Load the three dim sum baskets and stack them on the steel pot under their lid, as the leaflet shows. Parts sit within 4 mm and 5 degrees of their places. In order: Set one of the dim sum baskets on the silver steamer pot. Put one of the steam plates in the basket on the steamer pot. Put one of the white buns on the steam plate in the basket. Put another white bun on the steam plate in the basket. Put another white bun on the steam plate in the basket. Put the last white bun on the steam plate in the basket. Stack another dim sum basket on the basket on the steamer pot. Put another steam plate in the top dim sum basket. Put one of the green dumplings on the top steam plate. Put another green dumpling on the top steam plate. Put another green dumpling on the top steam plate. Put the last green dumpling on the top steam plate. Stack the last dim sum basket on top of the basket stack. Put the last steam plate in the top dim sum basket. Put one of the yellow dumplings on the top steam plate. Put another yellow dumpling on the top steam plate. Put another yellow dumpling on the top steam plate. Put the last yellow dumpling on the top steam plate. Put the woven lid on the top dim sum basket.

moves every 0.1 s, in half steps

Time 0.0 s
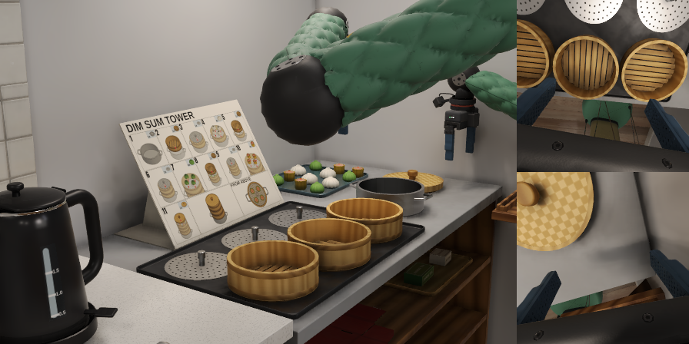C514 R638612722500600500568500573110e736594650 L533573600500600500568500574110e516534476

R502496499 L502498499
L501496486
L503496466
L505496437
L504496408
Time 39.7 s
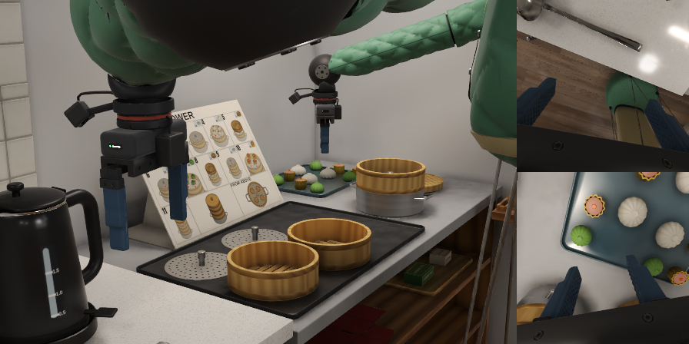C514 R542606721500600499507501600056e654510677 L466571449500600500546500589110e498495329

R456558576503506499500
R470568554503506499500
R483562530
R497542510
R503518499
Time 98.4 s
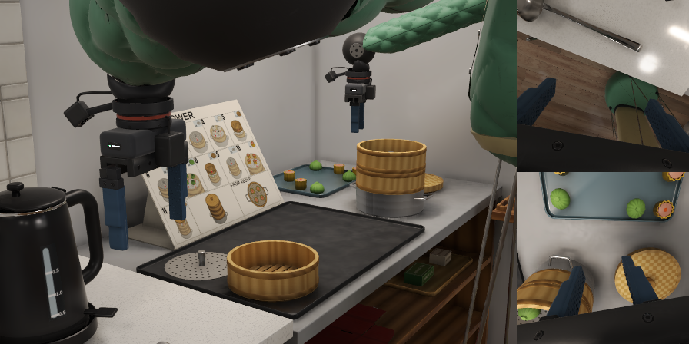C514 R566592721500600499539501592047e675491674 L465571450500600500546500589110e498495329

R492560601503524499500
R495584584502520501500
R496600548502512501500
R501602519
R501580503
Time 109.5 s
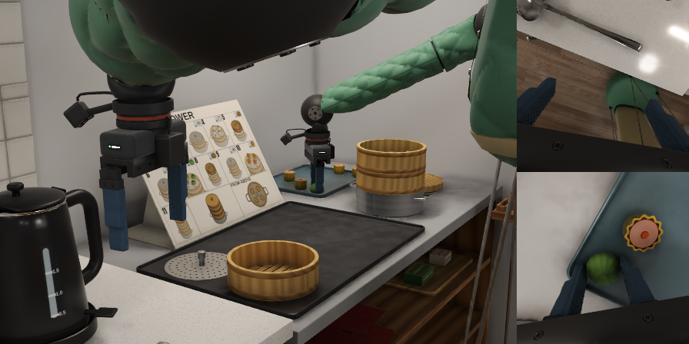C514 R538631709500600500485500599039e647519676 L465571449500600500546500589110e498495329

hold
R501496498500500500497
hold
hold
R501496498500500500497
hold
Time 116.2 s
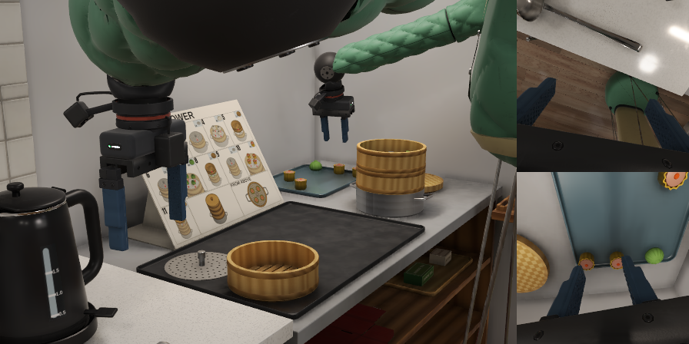C514 R553605745512597521412501548046e655505678 L465571449500600500546500589110e498495329

R463544612512516495500
R463544612512516495500
R466546602512514495500
R470550586512512495500
R480546557
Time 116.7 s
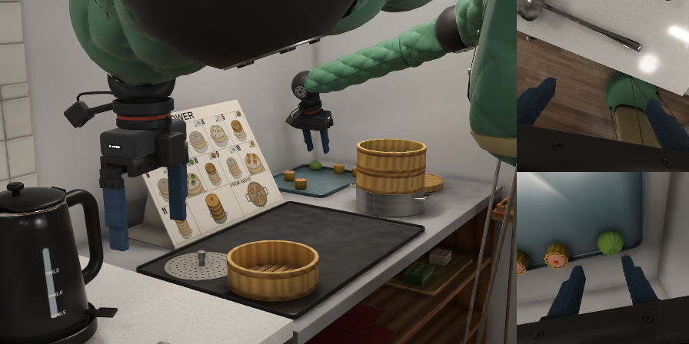C514 R544618772519595526419500559046e623521676 L465571449500600500546500589110e498495328

R491536525505502498500
R501520507
R504504500503500499500
hold
R502496497
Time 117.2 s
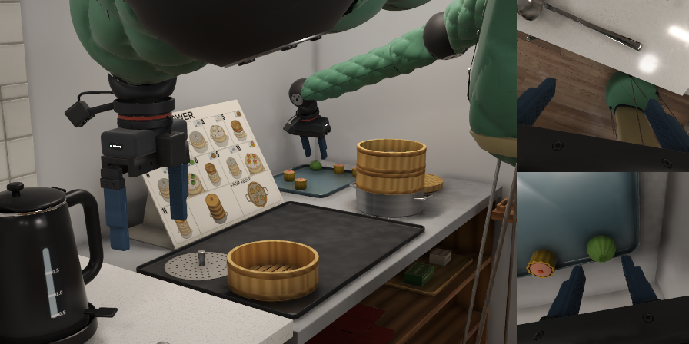C514 R543623774520594528419500559046e615525674 L466570449500600500545500589110e499494328

R500498496
R499510497
R499522497
R499528497
R500528496
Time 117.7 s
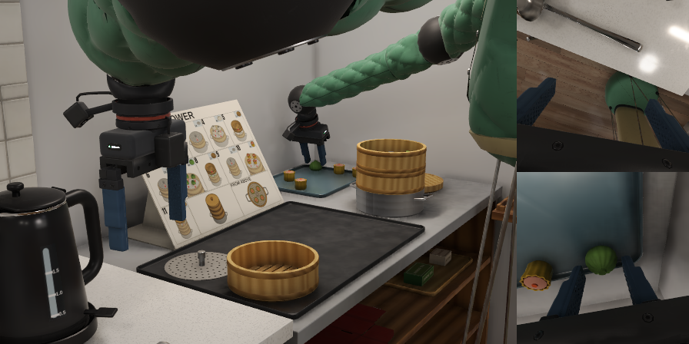C514 R543629774520594528419500559046e612528672 L465571449500600500545500589110e498495328

R502520497
R504512497
hold
R500498496
R502496497500500500497
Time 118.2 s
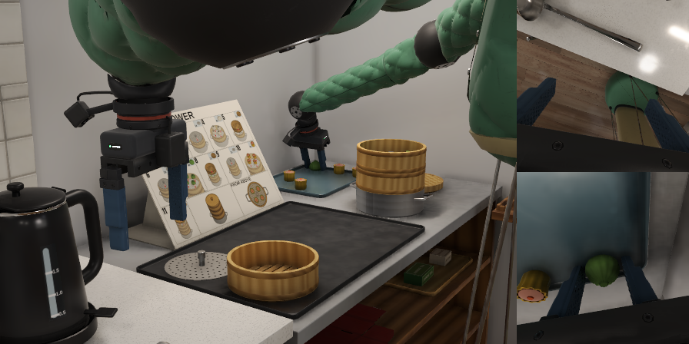C514 R543632774520594528419500559046e609530671 L465571449500600500546500589110e498494328

R502496497500500500496
hold
R502494497500500500497
hold
R502494497502500501497
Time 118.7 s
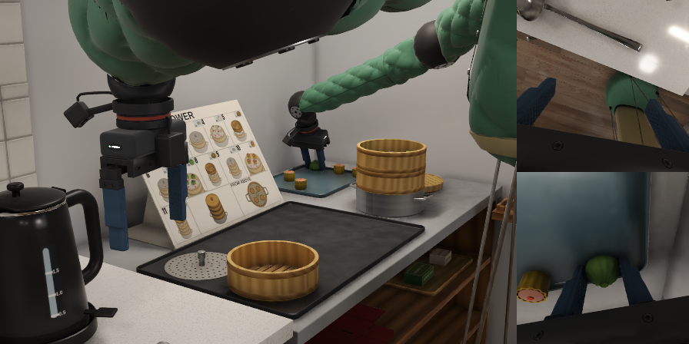C514 R543632774520594528419500559039e609530671 L465571449500600500546500589110e498494328

hold
R502496497
R500496496500500500497
hold
hold
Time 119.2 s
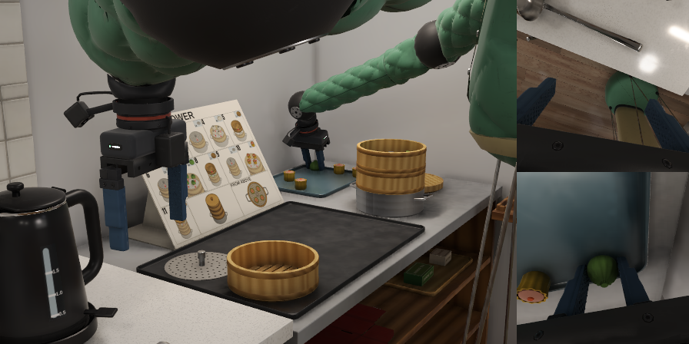C514 R543632774520594528419500559035e610530671 L465571449500600500546500589110e498494328

R502496497500500500497
hold
hold
R508476486500498500497
R514456471500494500500e547472519
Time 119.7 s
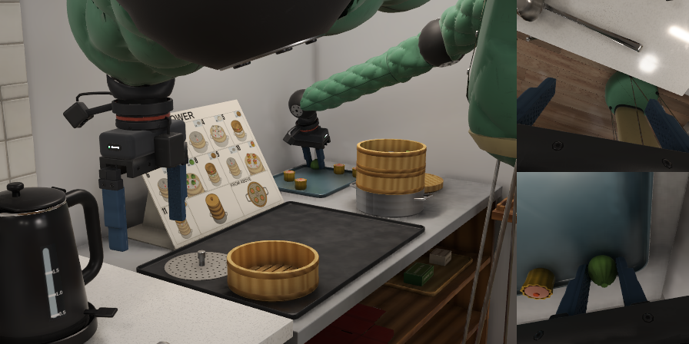C514 R544629772520594528419500558032e613529672 L465571449500600500546500589110e498494328

R524444452500490500500
R532436431500486500500
R538430416500482500500
R540428408499480502500
R541428402499478502500
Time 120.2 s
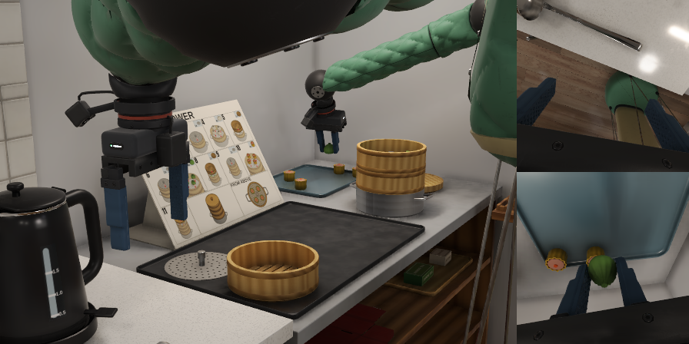C514 R553612752515594532410499545032e644513678 L466570449500600500545500589110e499494328

R541430397498478499500
R541430397498478499500
R542432400497478501500
R544432396497478501500
R545430395498476499500
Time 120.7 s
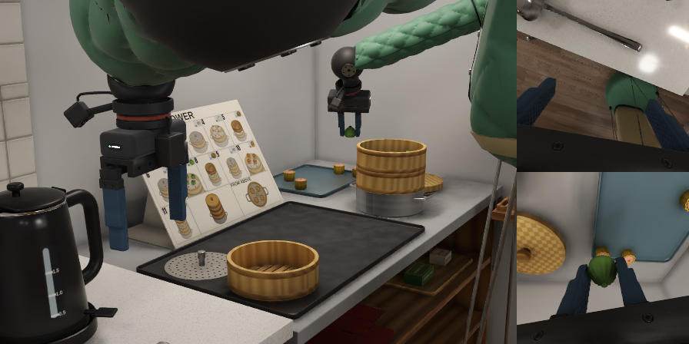C514 R564594724508594534403500524032e670496675 L465571449500600500545500589110e498495329

R545430395500476500500
R544434396500478500500
R544440392498478499500
R545448390498476499500
R542478395498476499500
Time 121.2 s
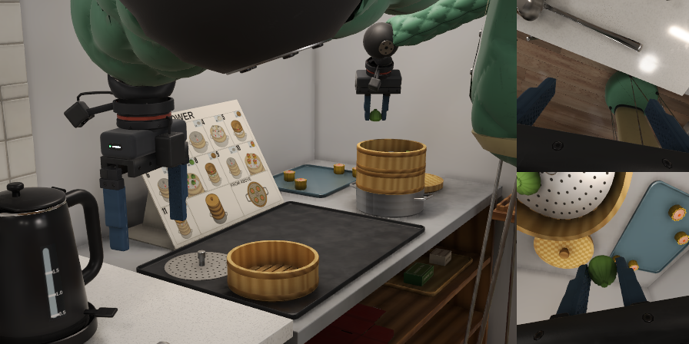C514 R576579696501593535400500503032e690479669 L465571449500600500546500589110e498495329

R537520409498480499500
R526542437497486501500
R512542470
R506532490500498500500
hold
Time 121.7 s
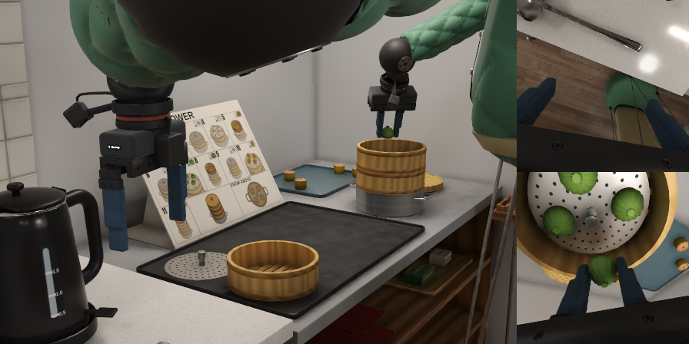C514 R580589685498594535400500494032e693476667 L465571449500600500546500589110e498495329

R503498499
hold
hold
R502498497
R502502497
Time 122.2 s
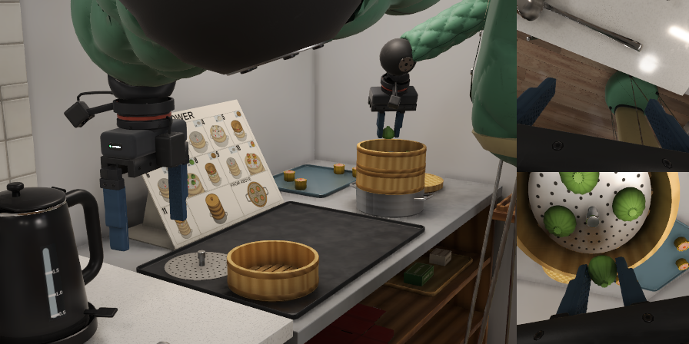C514 R581589685498594535400500494032e693476667 L466571449500600500546500589110e498495329

R501510498
R501518498
R501528498
R503538499
R502540497
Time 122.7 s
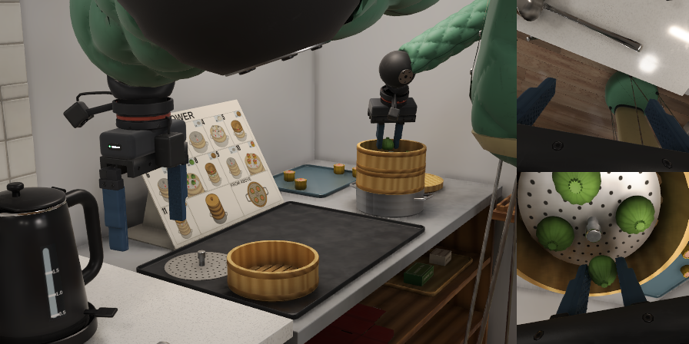C514 R581596685498594535400500494032e690479669 L465571449500600500546500589110e498495329

R502532497499500502500
R501522498
R501514498500500500500
R502508497
R502502497500500500514
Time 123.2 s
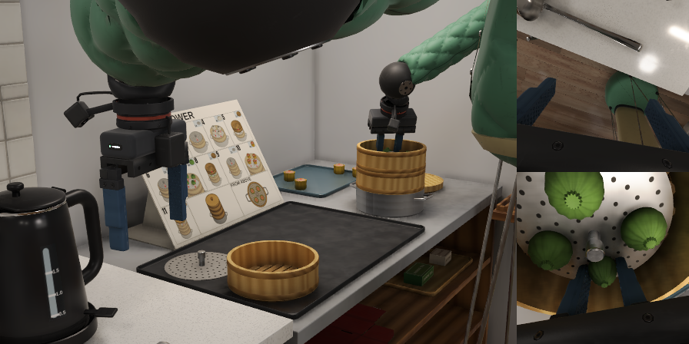C514 R581603685498594534400500494032e688482670 L465571449500600500546500589110e498495329

hold
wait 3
R501496498
hold
hold
R501472498
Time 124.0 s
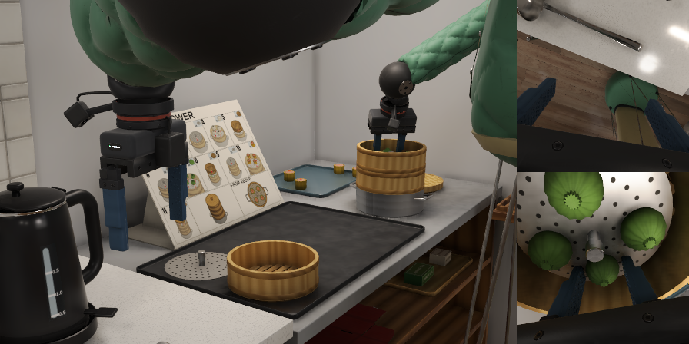C514 R581603685498594534400500494046e688482670 L465571449500600500546500589110e498495329

R500444496
R498414487
R492398473498500499500e522478489
R474418435496502500500
R460462400493502501500
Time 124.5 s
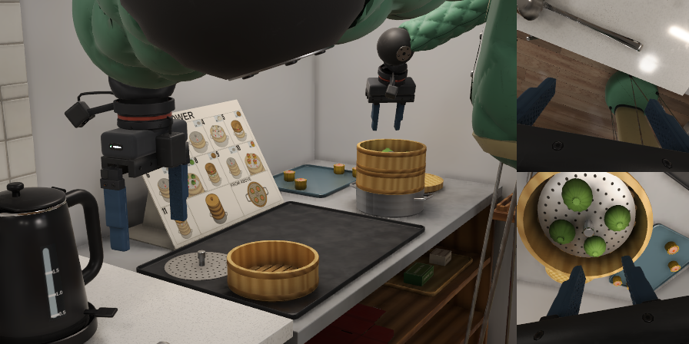C514 R577582675498595532400499495046e693476667 L466570449500600500545500589110e498496329

R451498383491502500500
R449520382489502499484
R449528378489502499500e422572530
R451528379491504500500e414572528
R453524382491504500500
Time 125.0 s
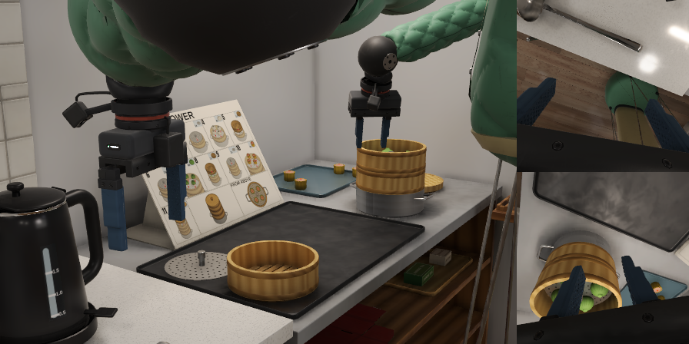C514 R562588643499597524400500498046e676492674 L465571449500600500546500589110e498495329

R455524379491502500500
R454524381491502500500
R452526377491502500500
R450526381491502500500
R450528381490502501500
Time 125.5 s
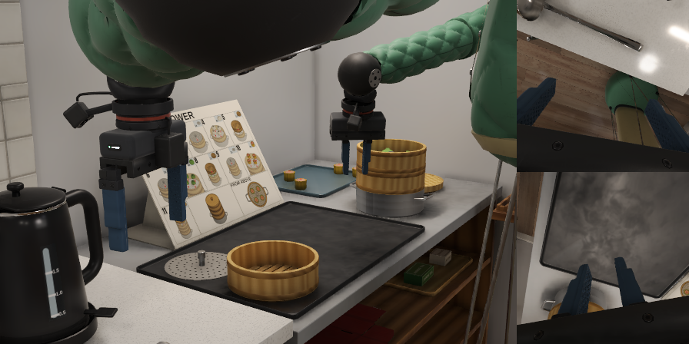C514 R549595610500599516400500499030e650516676 L465571449500600500546500589110e498495329

R451526382490502501500e390584484
R452526380491504500500
R451524381491504500500
R452526380490502501500
R452526380490502501500
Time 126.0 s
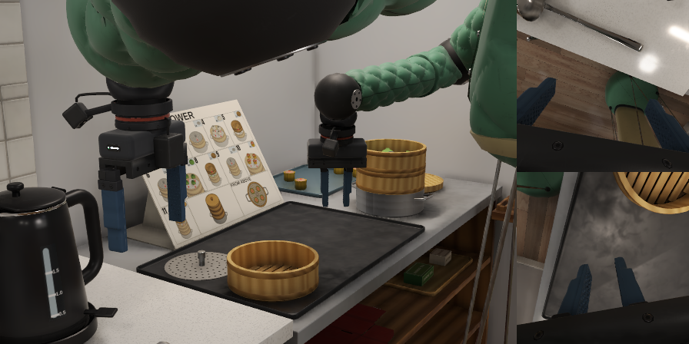C514 R535603577500600507400500502030e621540668 L465571449500600500546500589110e498495329

R453526387490502501500
R457532392490502501500
R464540404493502501500
R477538439495502502500
R490534469
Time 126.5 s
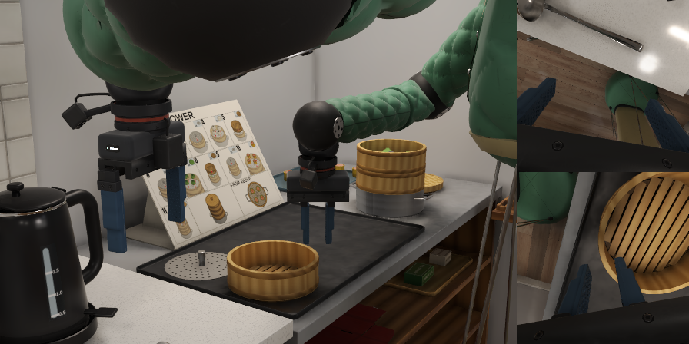C514 R525613553500600501400500504030e601558654 L465571449500600500546500589110e498495329

R500520491
hold
R503498504
hold
hold
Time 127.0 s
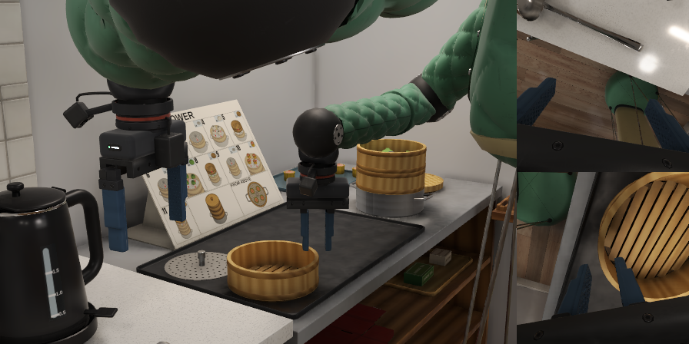C514 R524615552500600500400500504030e601559653 L465571449500600500546500589110e498495329

hold
hold
R503498504
hold
hold
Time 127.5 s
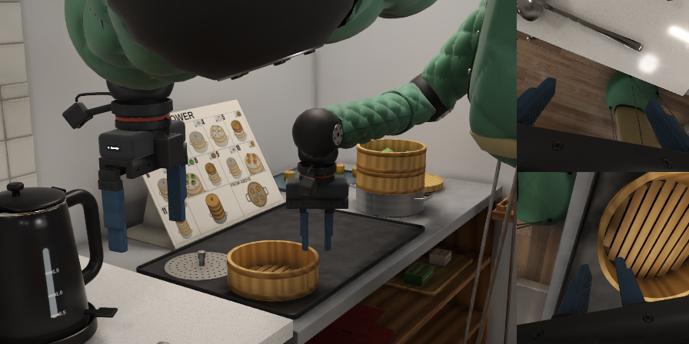C514 R524615553500600500400500504030e601559653 L465571449500600500545500589110e498495329

hold
hold
R504512500
R504526500
R503534499
R501532498
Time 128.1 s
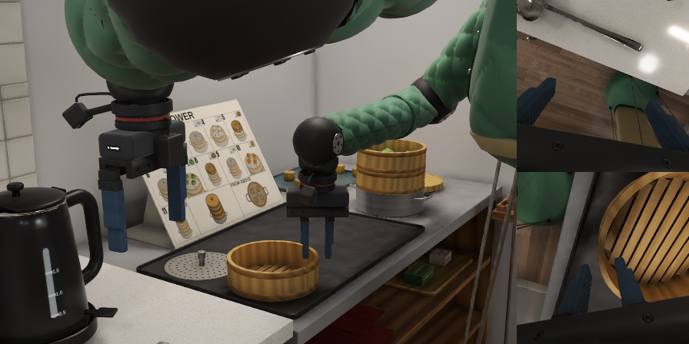C514 R524620552500600500400500504030e602561652 L465571449500600500546500589110e498495329

R504526497
R504518500498500499500
hold
R502500501
R503498499
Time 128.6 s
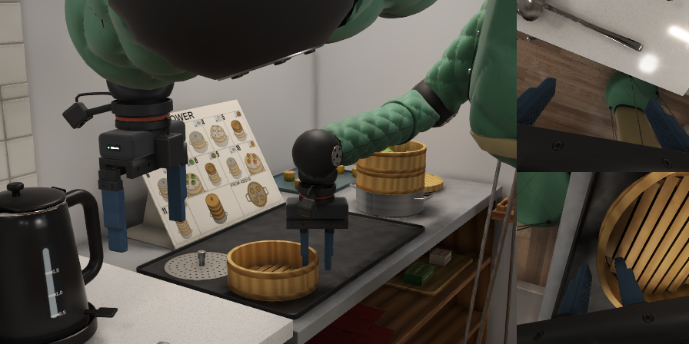C514 R524625552500600500400500504030e603562651 L465571449500600500546500589110e498495329

R503498499500498500470
hold
hold
hold
hold
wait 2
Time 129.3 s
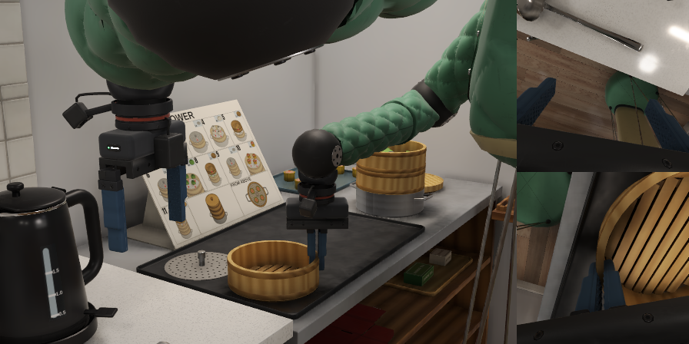C514 R525625552500600500400500504005e602562651 L465571449500600500546500589110e498495329

hold
R512490516e503486511
R524480531500502500500e519474524
R538468555
R551458574
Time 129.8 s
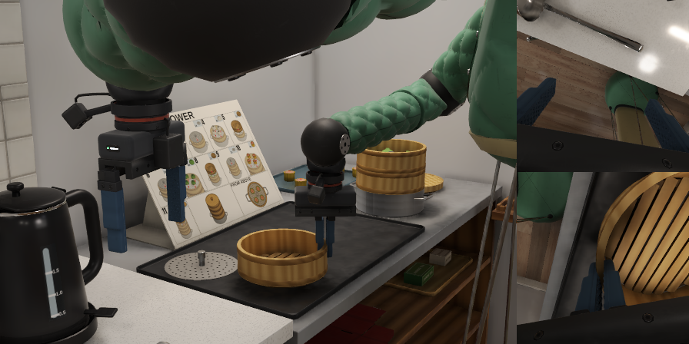C514 R530620561501600500400501504005e608557656 L465571449500600500546500589110e498495329

R556450584500502500500
R559448588
R560450590500502500500
R558450589500504500500
R560448590
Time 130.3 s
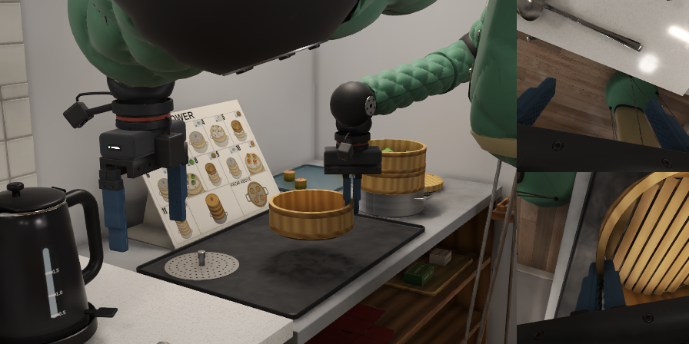C514 R546606585501600500400501507005e634536670 L465571449500600500546500589110e498495329

R561448589502502501500
R560448590
R561450589500502500500
R560450590
R560448590500502500500
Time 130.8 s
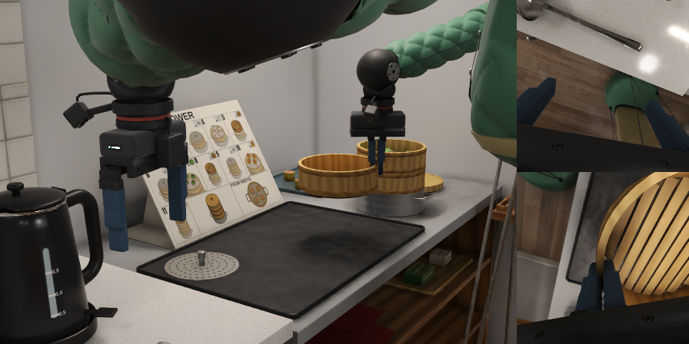C514 R562593610501600500400501508005e662509675 L465571449500600500545500589110e498495329

R560448590
R560448590500504500500
R561450589
R560448590
R559448588502502501500
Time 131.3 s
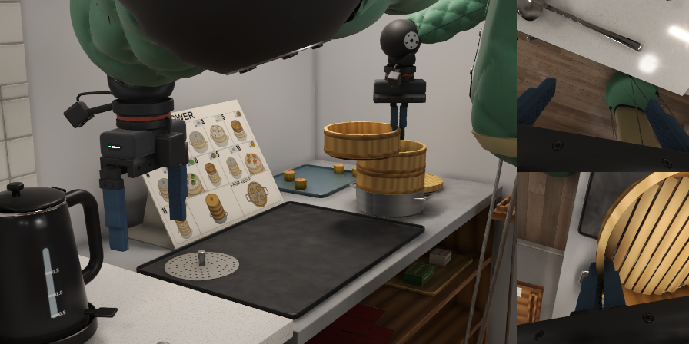C514 R578579635501600500401501510005e689480669 L465571449500600500545500589110e498495329

R560448590502504501500e571424459
R560452590e567432457
R561456591e561440456
R563470592500502500500
R561486591502504501500
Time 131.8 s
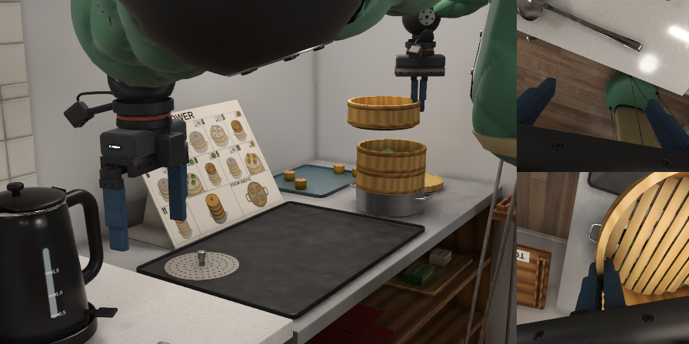C514 R595569661500600499401500513005e707460657 L465571449500600500545500589110e498495329

R550518576
R536546554
R519550527
R509536509
R503516499
